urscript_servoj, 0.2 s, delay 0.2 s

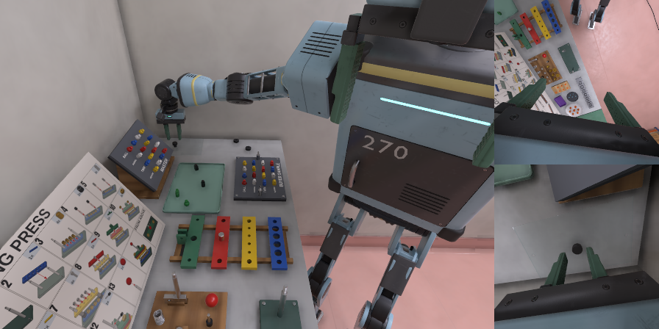R joints -15 61 57 42 59 -85 72, 68 -846 52, 0 1 -100, 64 -77 0, 37. L joints 135 4 -73 69 -69 115 -105, 433 -13 523, 0 0 -100, 0 100 0, 110. Torso joints 472. Base. Camera 693 0 632, -66 -48 -58, -60 80 2
servoj([-0.2575, 1.0642, 0.9868, 0.7250, 1.0352, -1.4800, 1.2562]) # right
rq_move(170) # right
servoj([2.3550, 0.0628, -1.2824, 1.2122, -1.2045, 2.0053, -1.8383]) # left
rq_move(0) # left
set_torso([0.472])
set_base([0.000, 0.000, 0.0000])

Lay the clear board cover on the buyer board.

servoj([-0.1899, 1.0663, 0.9146, 0.6607, 1.0229, -1.4255, 1.2240]) # right
servoj([2.3549, 0.0609, -1.2829, 1.2088, -1.2047, 2.0059, -1.8399]) # left
